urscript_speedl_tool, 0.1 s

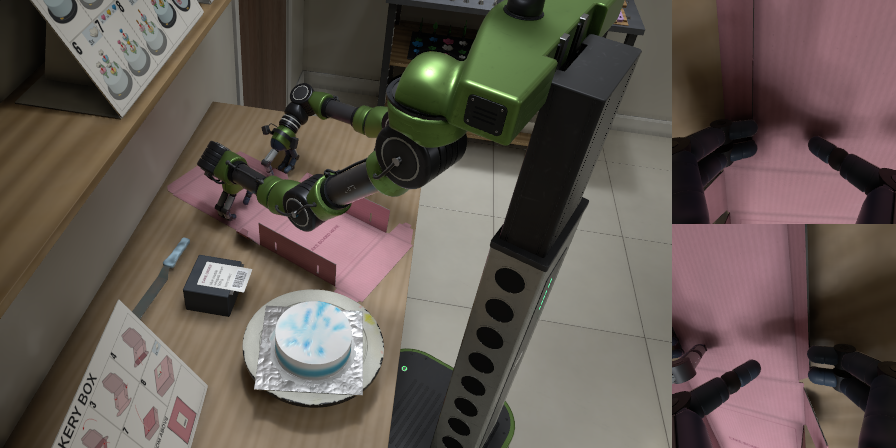R -112 1194 1508, -17 95 -25, 55 31 78, 44, tips 0 -31 130, 12 30 128, -12 30 128. L -209 1215 1365, 0 100 1, 56 -1 83, 48, tips 0 32 129, 12 -33 132, -12 -33 131. Base. Camera 1221, 4 68 74, 100 -5 0

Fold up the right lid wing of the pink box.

speedl(in_tool([0.001, -0.049, 0.018, -0.17, 0.01, 0.01]), a=5) # right
rq_move(182) # right
set_thumb([0.000, 0.000, 0.000]) # right
set_index([0.000, 0.000, 0.000]) # right
set_middle([0.000, 0.000, 0.000]) # right
speedl(in_tool([0.000, 0.000, 0.000, 0.00, 0.00, 0.00]), a=5) # left
rq_move(162) # left
set_thumb([0.000, 0.000, 0.000]) # left
set_index([0.000, 0.000, 0.000]) # left
set_middle([0.000, 0.017, -0.005]) # left
set_base([0.000, 0.000, 0.01])
